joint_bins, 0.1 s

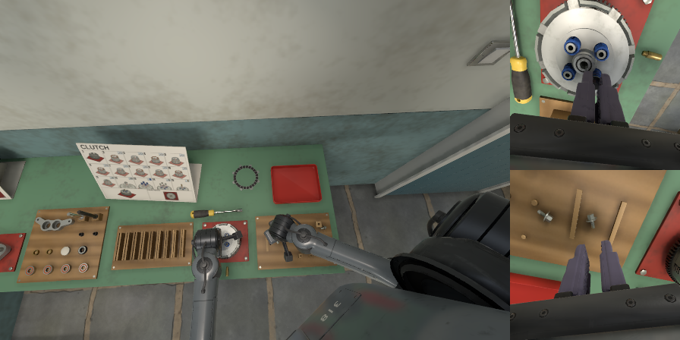R joints -26 10 -22 97 3 -70 33, 223 -158 861, 0 0 -100, 20 98 1, 18. L joints -2 2 -36 79 2 -76 89, 340 40 876, 2 0 -100, -82 57 -2, 9. Torso joints 695. Base. Head -39 69. Camera 204 -36 1803, 28 -23 -93, -64 -77 0

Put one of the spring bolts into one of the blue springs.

128 128 128 128 128 128 128 49 129 128 128 127 128 128 128 1 128 128 128 128 128 128
